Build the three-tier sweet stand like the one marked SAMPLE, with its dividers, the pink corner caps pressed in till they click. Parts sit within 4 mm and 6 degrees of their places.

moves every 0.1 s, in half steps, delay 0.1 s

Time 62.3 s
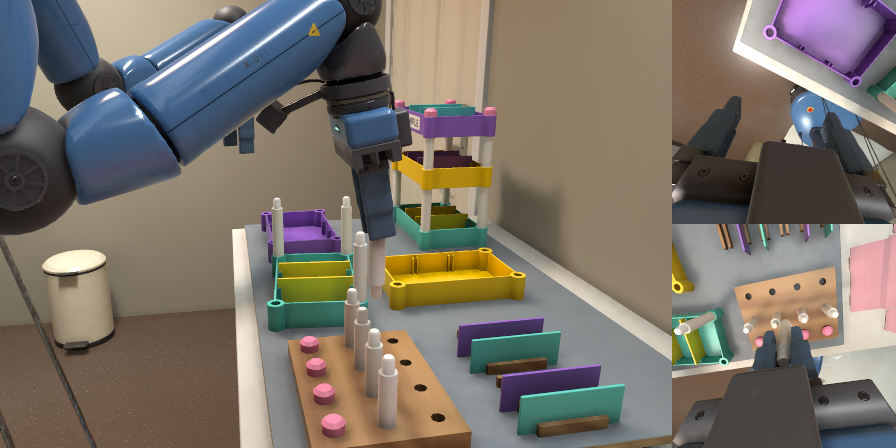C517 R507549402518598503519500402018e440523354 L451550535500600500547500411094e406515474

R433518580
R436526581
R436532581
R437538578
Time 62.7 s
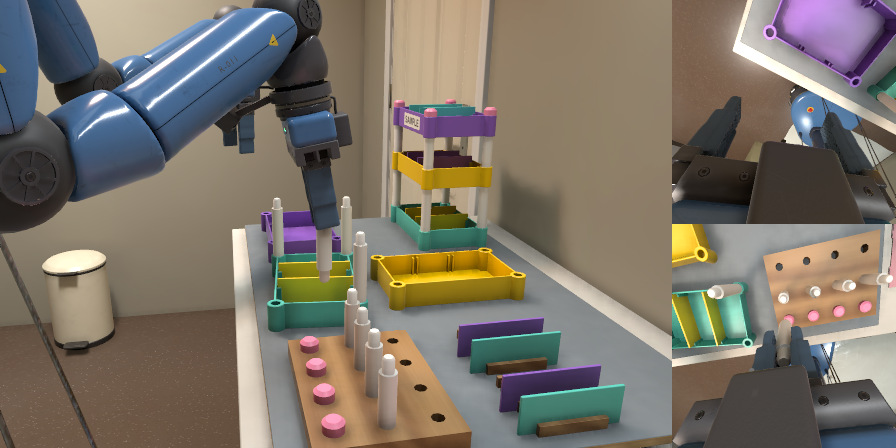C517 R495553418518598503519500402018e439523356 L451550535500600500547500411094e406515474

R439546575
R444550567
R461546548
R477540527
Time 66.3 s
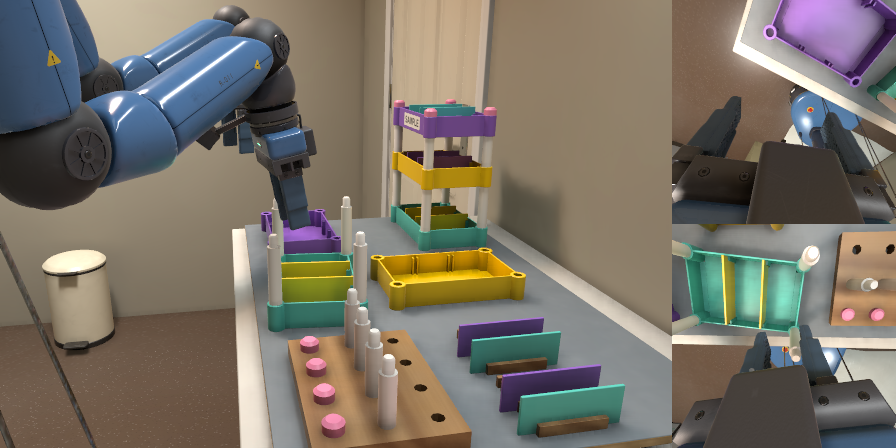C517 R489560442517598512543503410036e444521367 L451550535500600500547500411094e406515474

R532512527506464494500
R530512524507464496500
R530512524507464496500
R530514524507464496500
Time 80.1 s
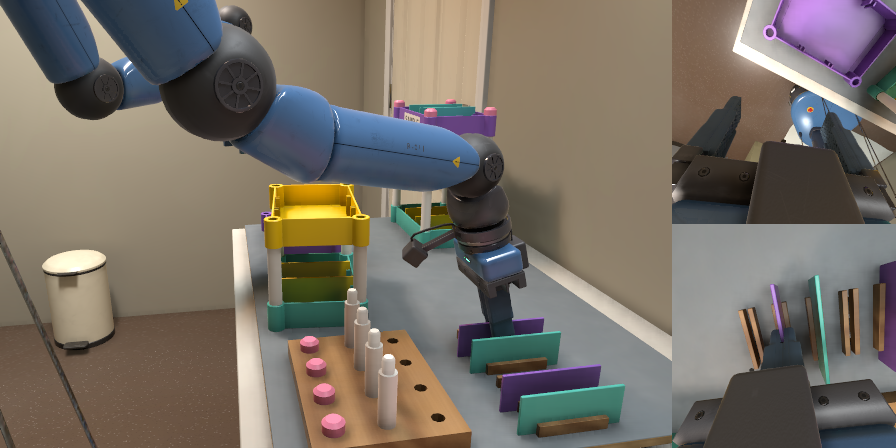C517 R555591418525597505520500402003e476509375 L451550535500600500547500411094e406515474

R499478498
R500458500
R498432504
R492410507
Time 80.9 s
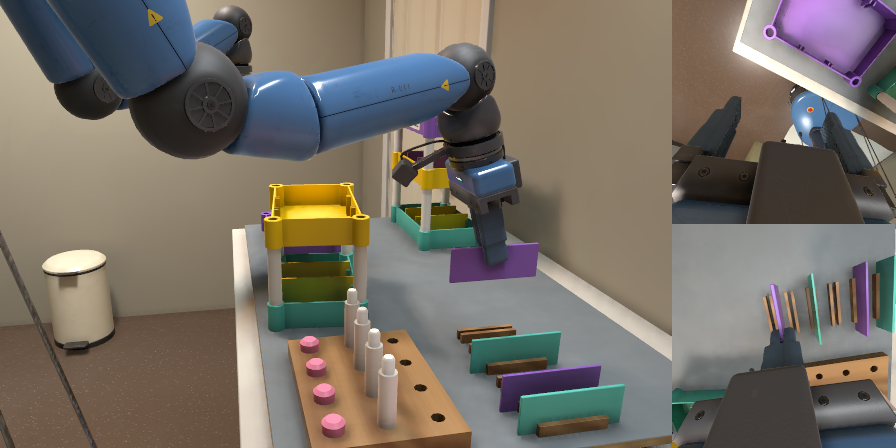C517 R550561423526597505518500402003e470512374 L451550535500600500547500411094e406515474

R442428548500504500500
R434440554500504500500
R430452559498504501500
R427460561501504502500
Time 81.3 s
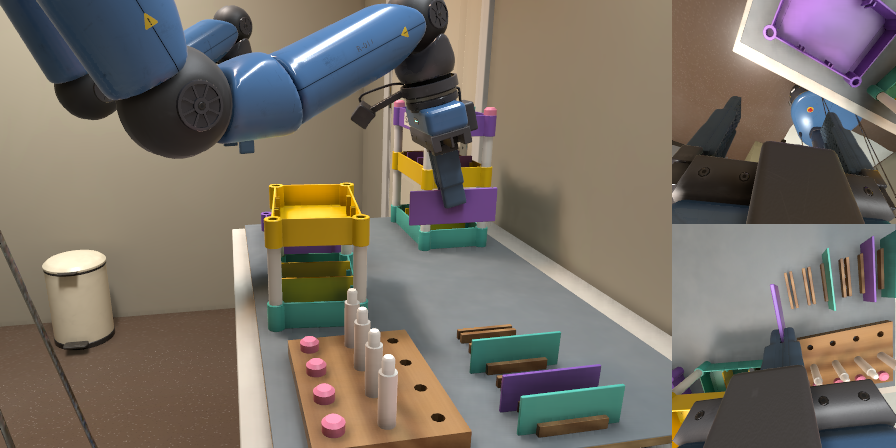C517 R536548434526596503515500401003e465513379 L451550535500600500547500411094e406515474

R422470564501504502500
R420480565500504500500
R422488564500504500500
R420494565
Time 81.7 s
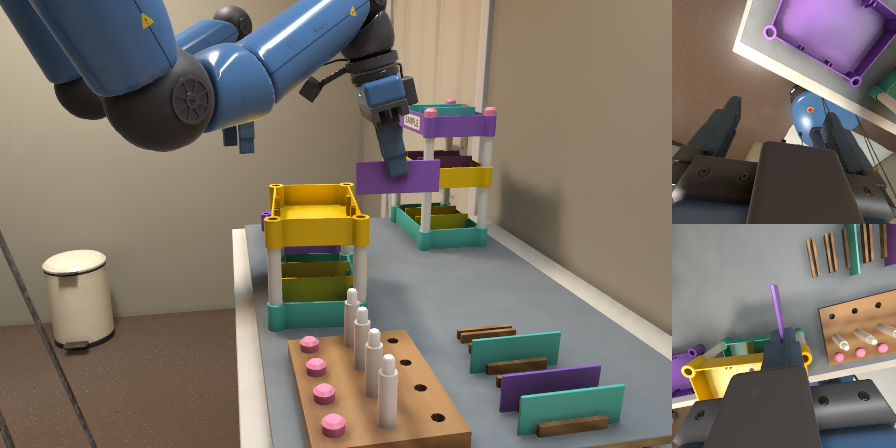C517 R516543450526597503511500401003e460512385 L451550535500600500547500411094e406515474

R420500565500502500500
R420506565500504500500
R421514562
R426518559501502502500
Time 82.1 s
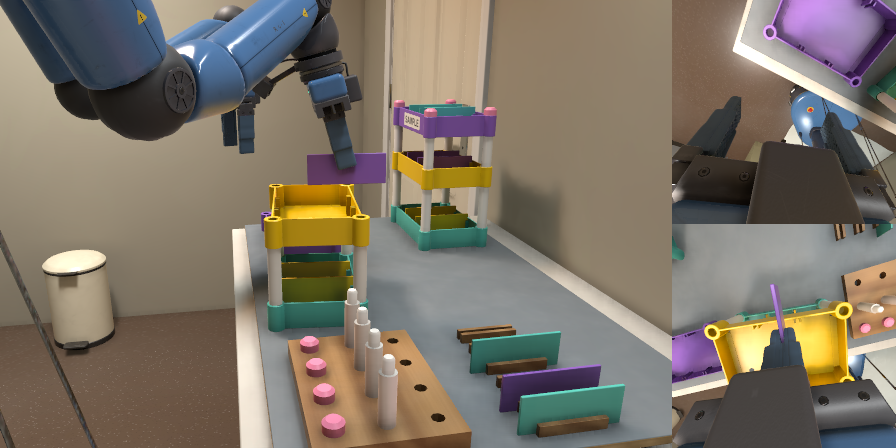C517 R501544462526596502510500400003e454510391 L451550535500600500547500411094e406515474

R445520544
R466518529
R483512515
hold
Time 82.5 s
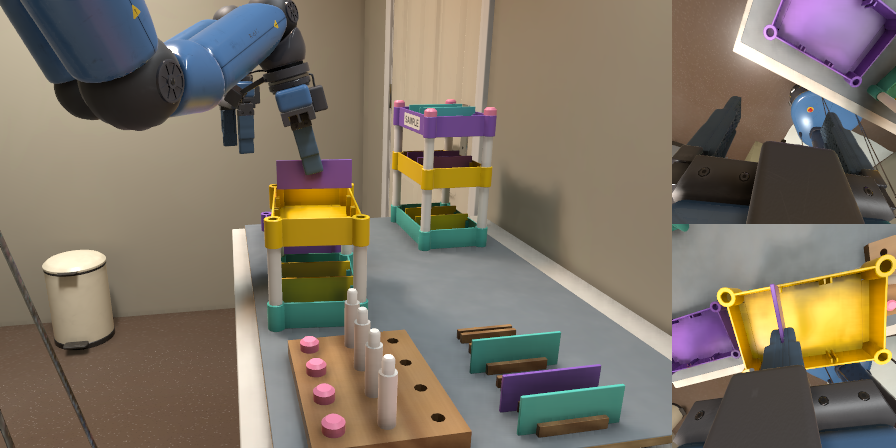C517 R492548470526597502509500400003e451509395 L451550535500600500547500411094e406515474

hold
hold
R501502497
R501504497
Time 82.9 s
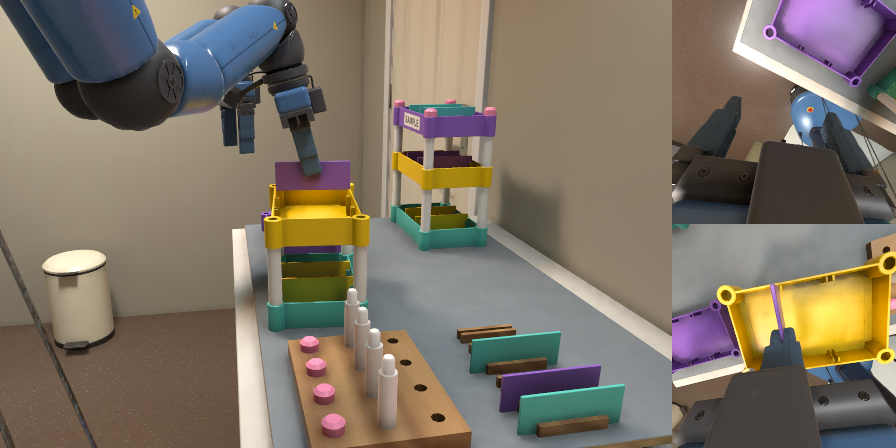C517 R492548469526597503509500400003e451509395 L451550535500600500547500411094e406515474

R499510498
R500514500
R500510500
hold
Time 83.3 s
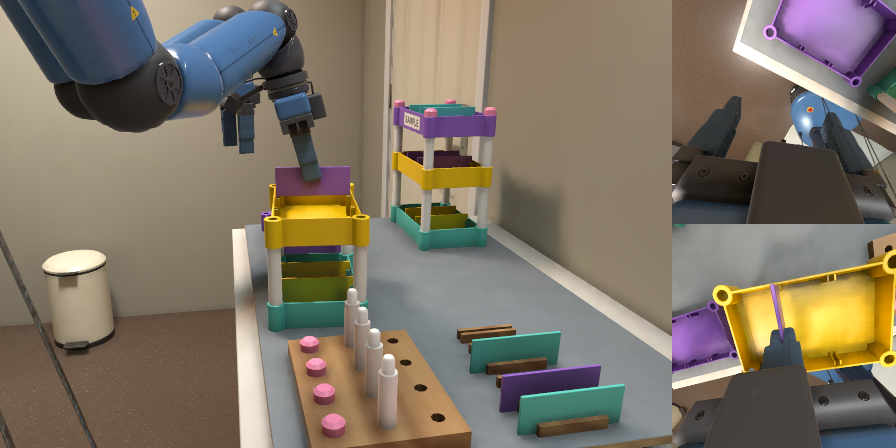C517 R492551469526597502509500400003e451509394 L451550535500600500547500411094e406515474

hold
hold
R500514500
R500528500
R499530498
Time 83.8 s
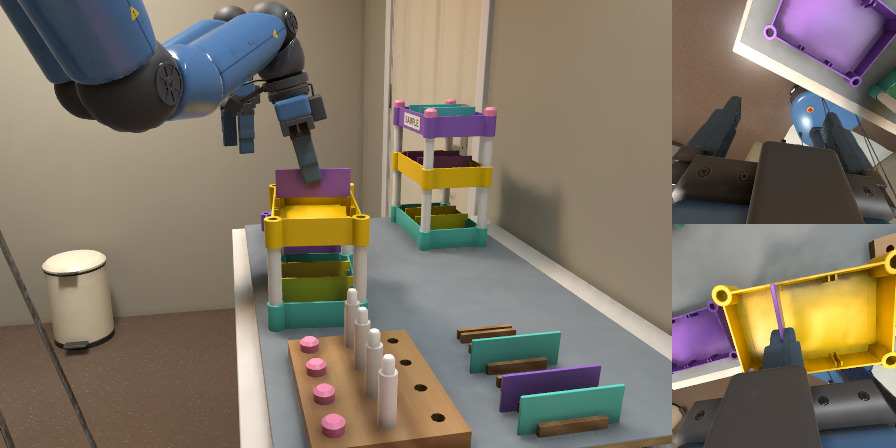C517 R492553469526597502509500400003e451510394 L451550535500600500547500411094e406515474

R499524498
R499516498
R500510500
R500506500
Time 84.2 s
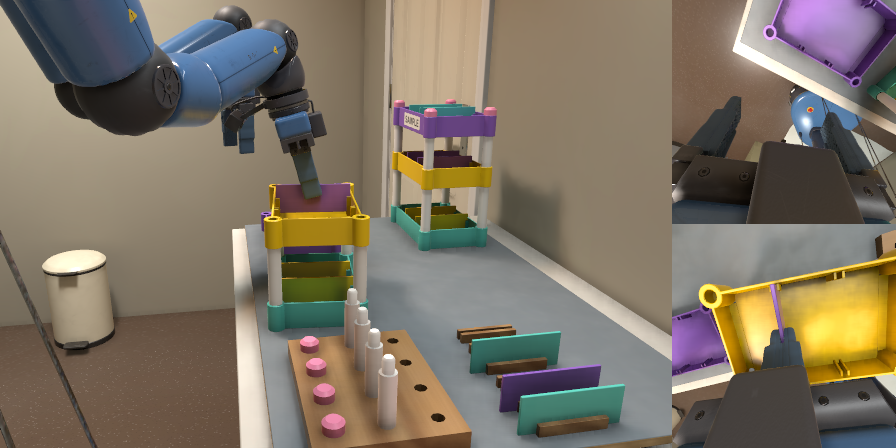C517 R492558469526597503509500400003e450510393 L451550535500600500547500411094e406515474

R500502500500500500519
hold
hold
hold
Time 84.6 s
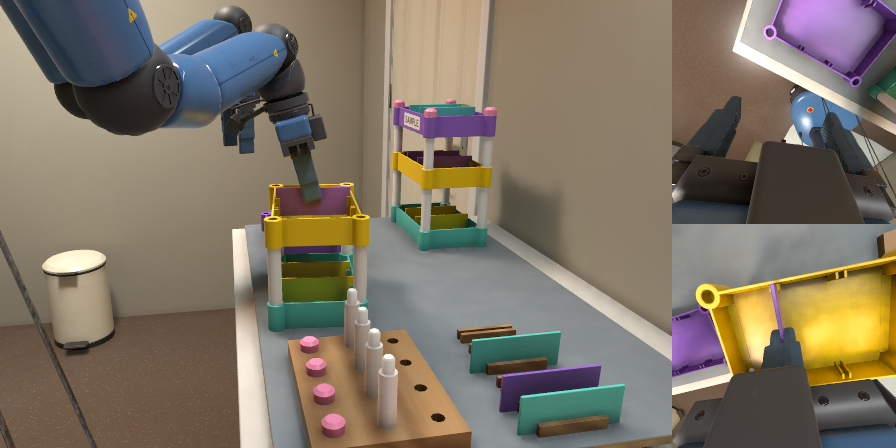C517 R492558469526597502509500400018e450510393 L451550535500600500547500411094e406515474

hold
hold
hold
hold
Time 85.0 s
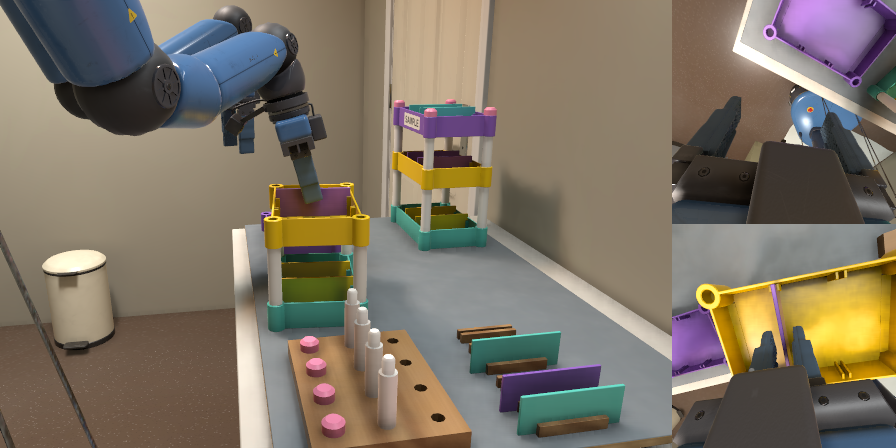C517 R492558470526597503509500400022e450510393 L451550535500600500547500411094e406515474

hold
hold
hold
hold
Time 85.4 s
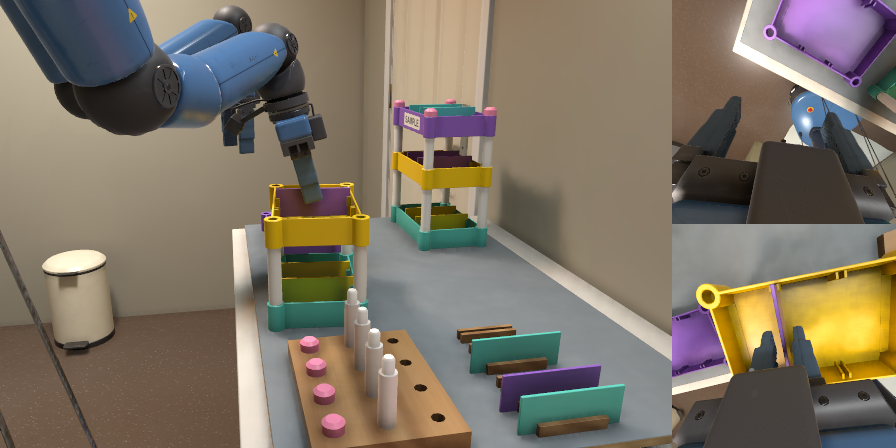C517 R492558470526597503509500400022e450510393 L451550535500600500547500411094e406515474

hold
hold
R499476498
R501454497
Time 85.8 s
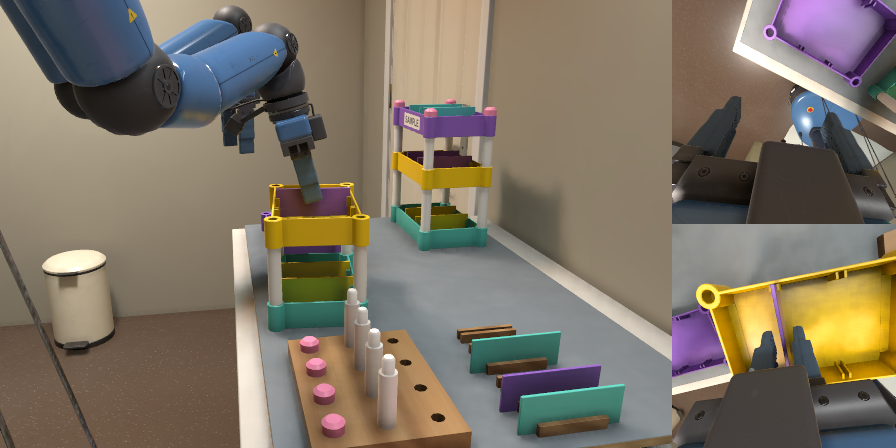C517 R492558469526597502509500400022e450510393 L451550535500600500547500411094e406515474

R507450492
R515456482
R536472458
R557490434500498500500
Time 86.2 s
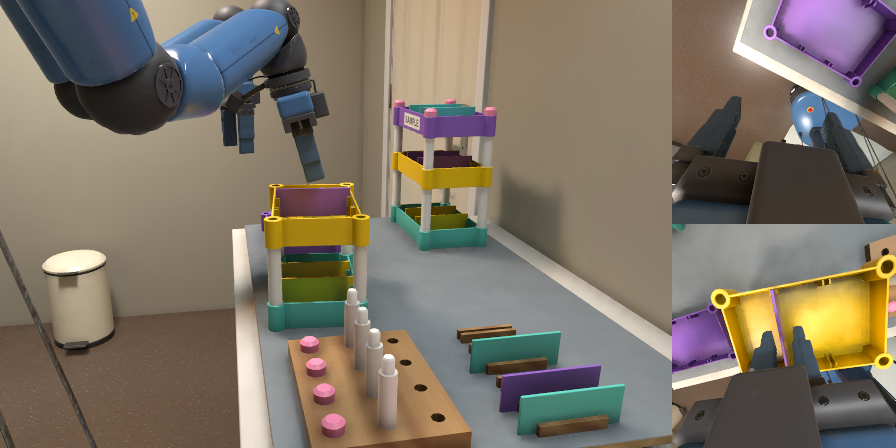C517 R495547467526597503509501400022e452511391 L451550535500600500547500411094e406515474

R568504419
R572512416500498500500
R570516418499496498500
R568518419
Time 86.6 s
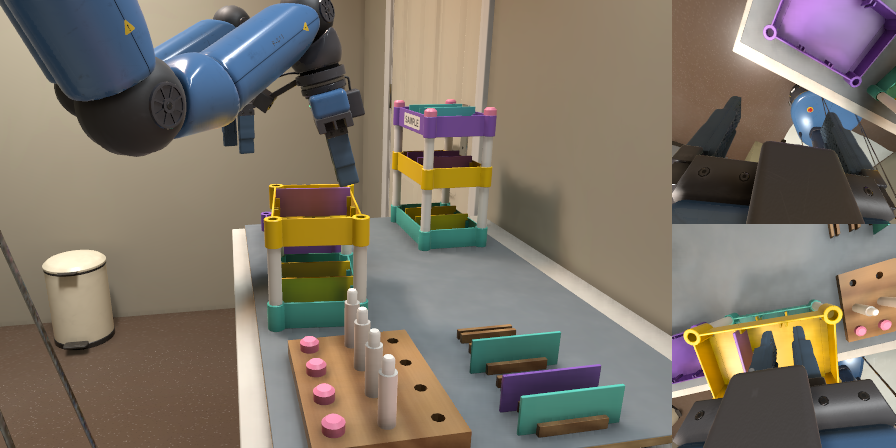C517 R510549449525597503511501401022e455515380 L451550535500600500547500411094e406515474

R566522420500498500500
R566526420500496500500
R569526420
R569528420499496498500
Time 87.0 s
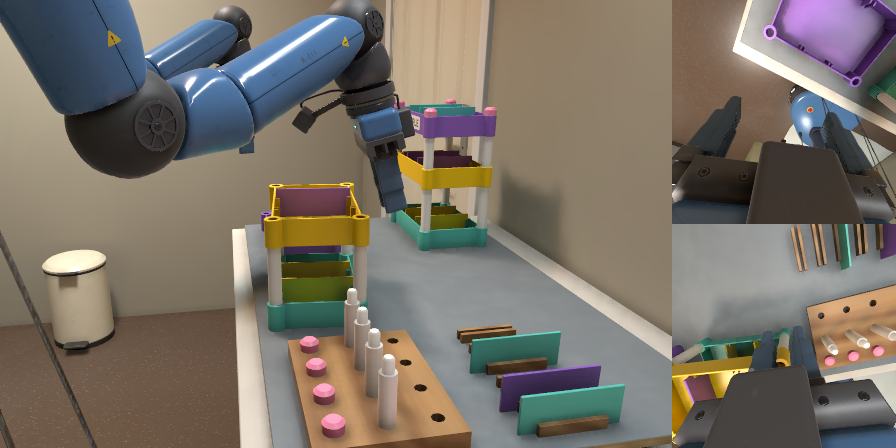C517 R527555429525597504514500401022e457517372 L451550535500600500547500411094e406515474

R568530421
R565534421500496500500
R565536421
R566538422499498498500
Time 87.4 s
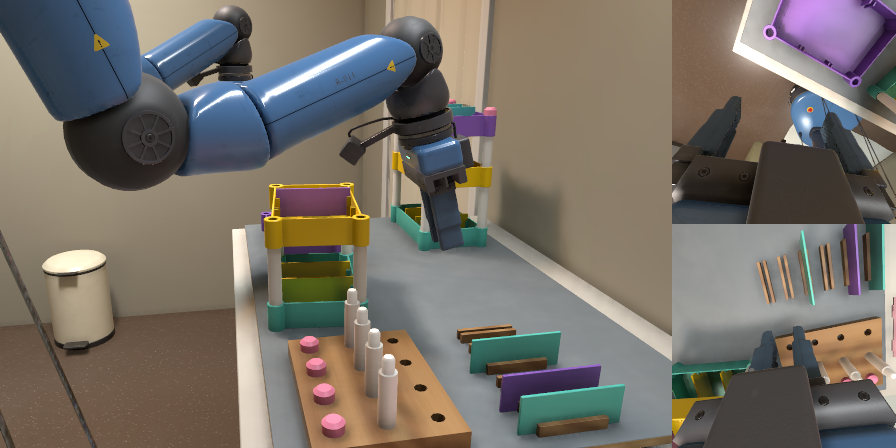C517 R540561413525597505517501401022e461518366 L451550535500600500547500411094e406515474

R565540425499498498500
R563544426500496500500
R561550430
R553556437
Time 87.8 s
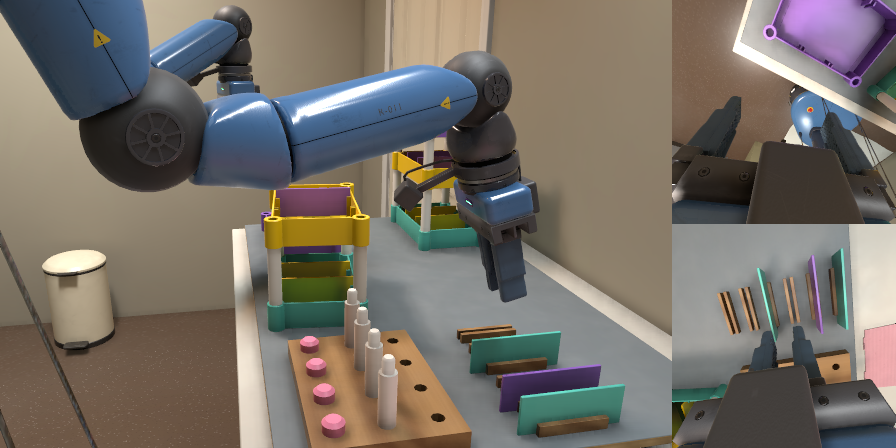C517 R554571397525597505519501402022e467516362 L451550535500600500547500411094e406515474

R537552456499500498500
R519542477
R507522492
hold
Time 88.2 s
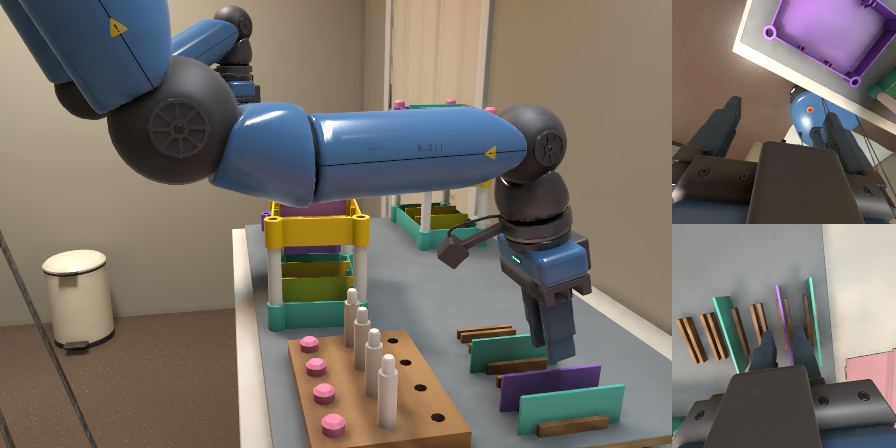C517 R561582388525597505519500402022e471515361 L452550535500600500547500411094e406515474

R498500501
hold
R500504500
R501520502500498500500
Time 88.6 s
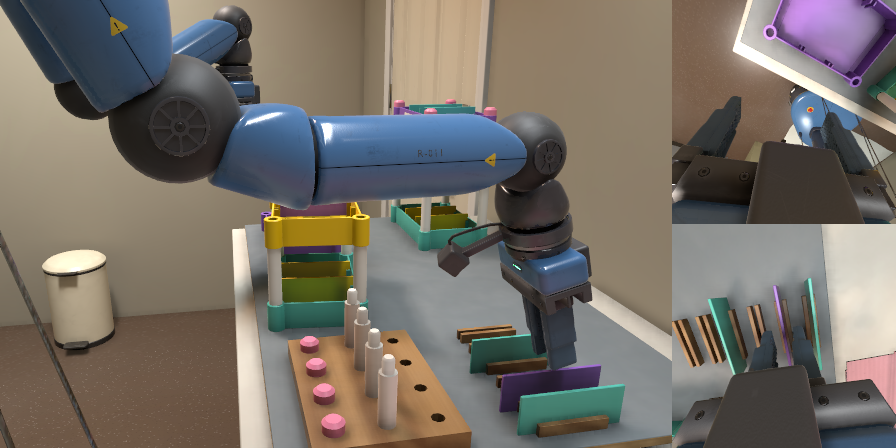C517 R561582388525597505519500402022e471515361 L451550535500600500547500411094e406515474

R499538503
R498540501
R498532501
R498516501
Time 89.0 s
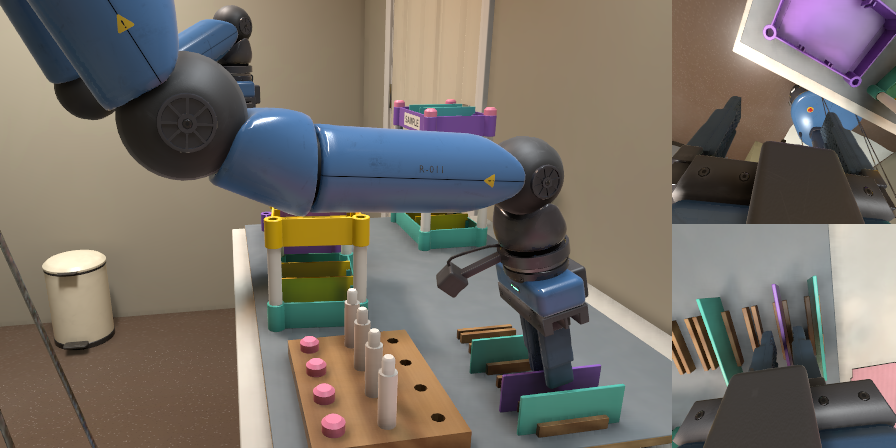C517 R561590389525597505520500402022e473514361 L451550535500600500547500411094e406515474

R500504500
hold
R500498500500500500478
hold
hold
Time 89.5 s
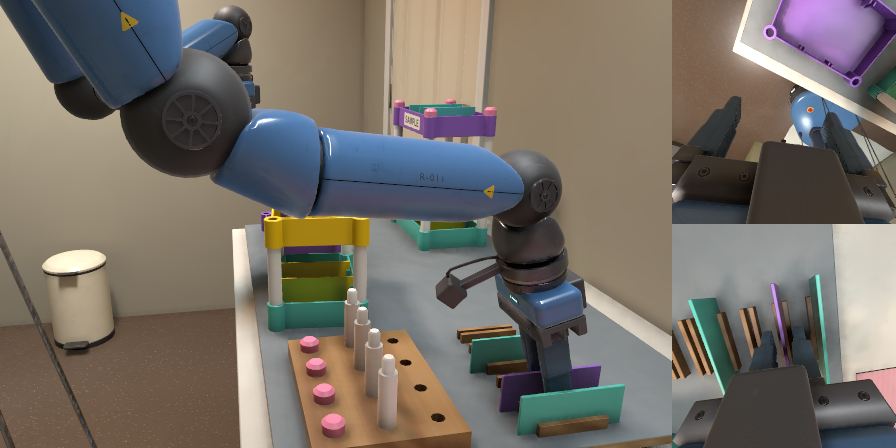C517 R561591389525597505520500402022e473514362 L451550535500600500547500411094e406515474

hold
hold
hold
R500488500
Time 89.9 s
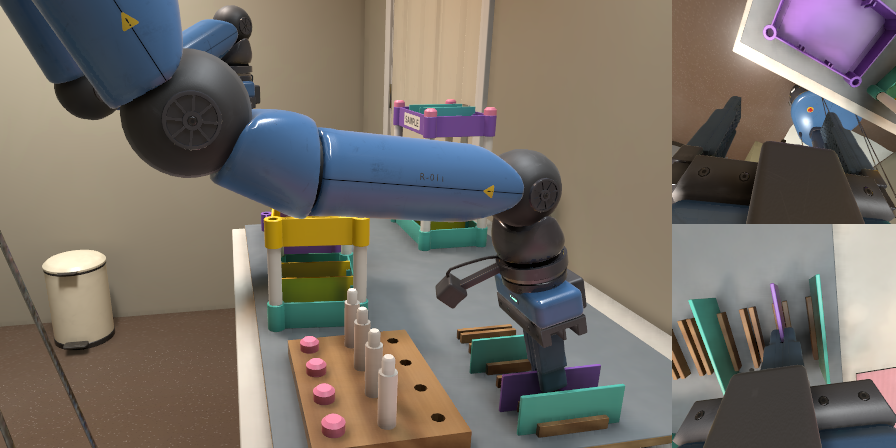C517 R561591389525597505520500402003e473514362 L451550535500600500547500411094e406515474

R500468500
R489448504
R469434514
R449430528500502500500
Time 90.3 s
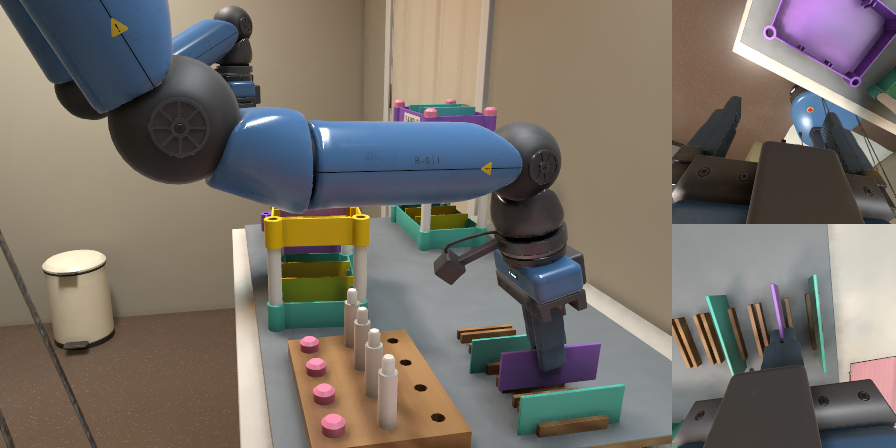C517 R558580390525597505520500402003e468516361 L452550535500600500547500411094e406515474

R434432538
R425438546500502500500
R421442551500504500500
R421446555
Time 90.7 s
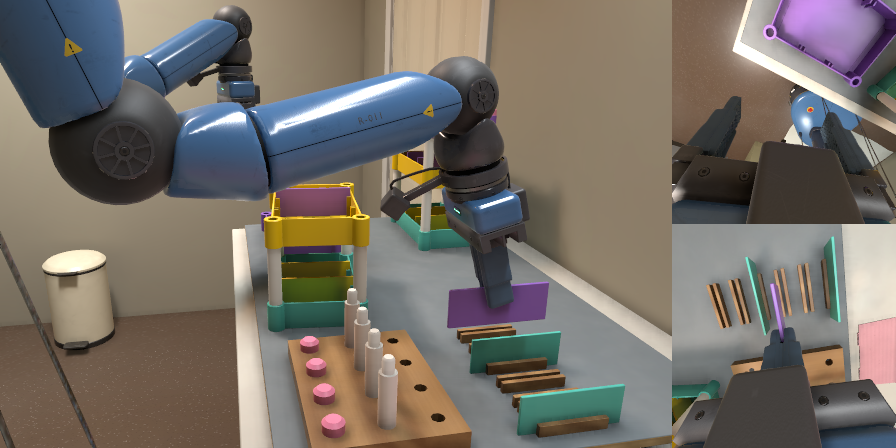C517 R540565401526596505517500402003e457520361 L451550535500600500547500411094e406515474

R423450559499504503500
R425452562499504503500
R424454565501504502500
R426456568500504500500
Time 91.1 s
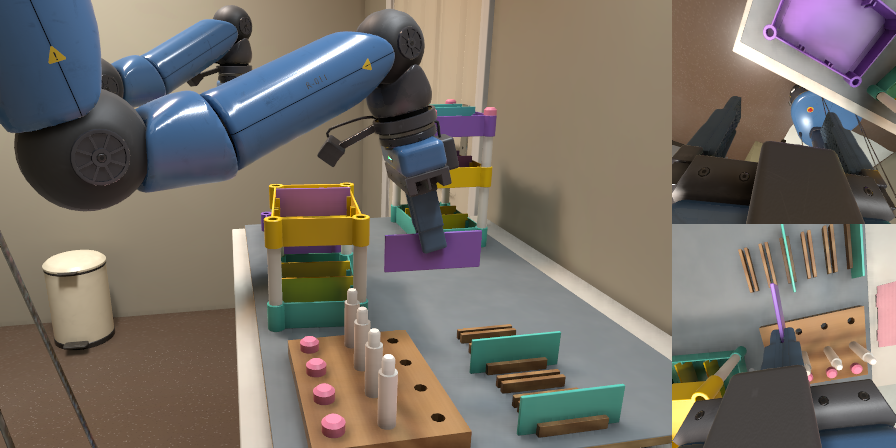C517 R524554415526597504514500401003e451521362 L451550535500600500547500411094e406515474

R427458570500504500500
R428460575501504502500
R430462578501504502500
R434466580500504500500
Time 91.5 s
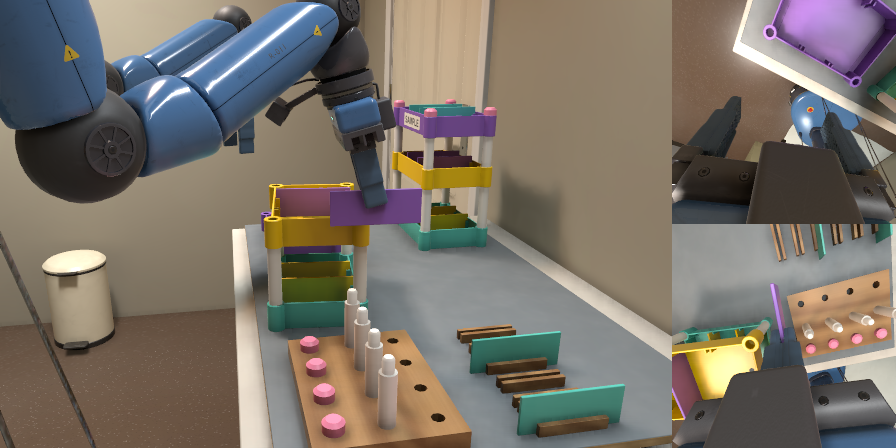C517 R508545431526596503511500401003e450520369 L451550535500600500547500411094e406515474

R436472584500504500500
R438484585
R443500582501502502500
R458516564
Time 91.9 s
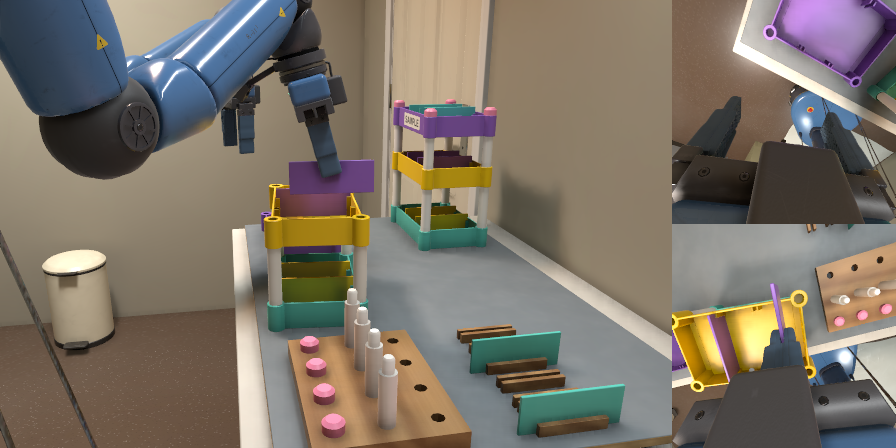C517 R497543448526596502509500400003e449517380 L451550535500600500547500411094e406515474

R477528539
R491528517
R498514504500500500500
hold
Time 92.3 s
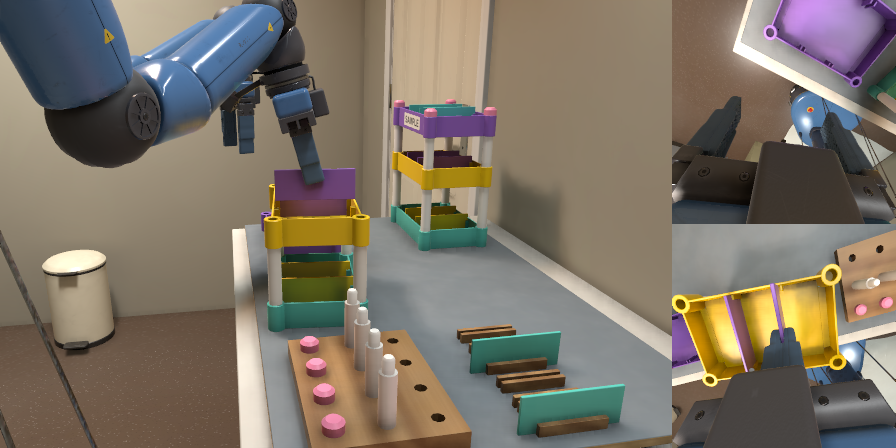C517 R493548453526597502509500400003e448516382 L451550535500600500547500411094e406515474

hold
hold
R500502500
R500504500
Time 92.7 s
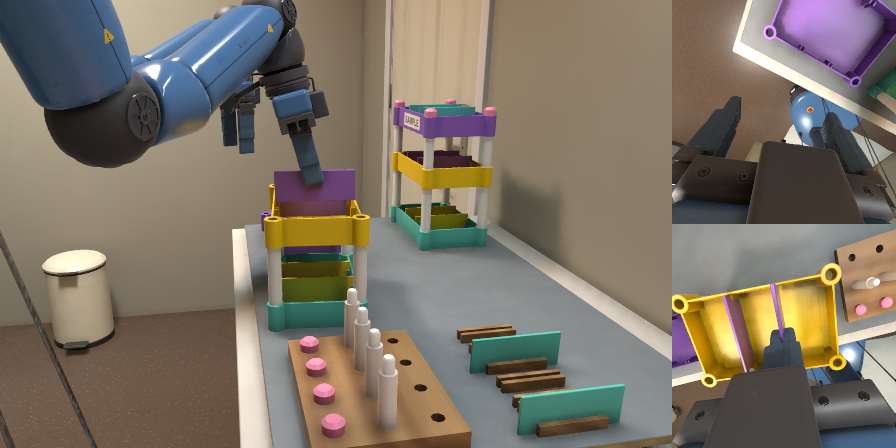C517 R493548453526597502509500400003e448516382 L451550535500600500547500411094e406515474

R499510498
R499514498
R500510500
hold
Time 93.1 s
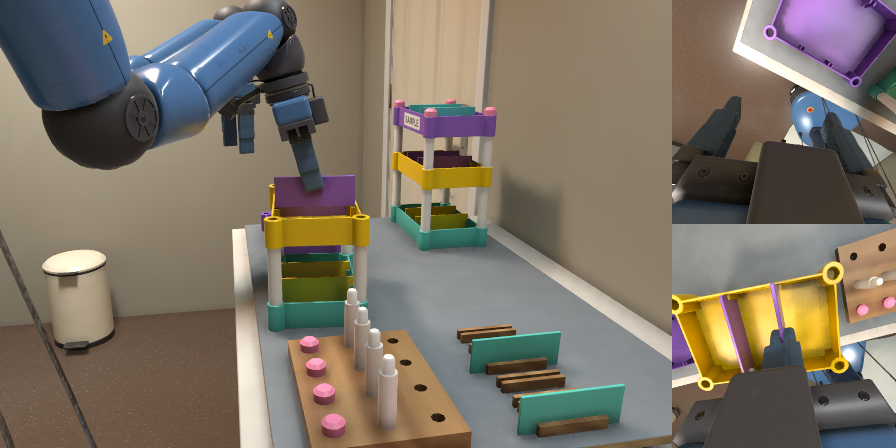C517 R493551453526597502509500400003e448516381 L451550535500600500547500411094e406515474

hold
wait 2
R499514498
R499528498
R500530500
